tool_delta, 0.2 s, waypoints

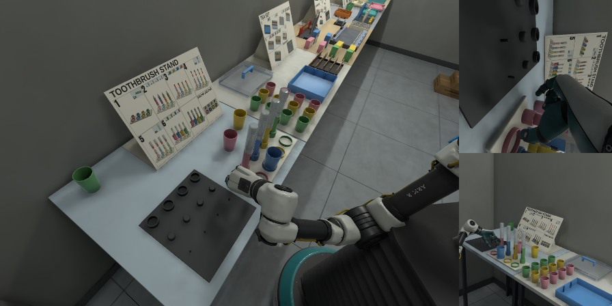R 90 589 388, 21 70 68, -96 1 29, 48, tips 14 4 125, 15 89 125, 6 44 74, -10 40 66, -21 39 60. Base. Camera 643, 6 76 65, 100 -8 0

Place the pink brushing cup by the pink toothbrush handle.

R488509496502500503501t500500500i500500500m500500499r500500500l500500500 B500500500
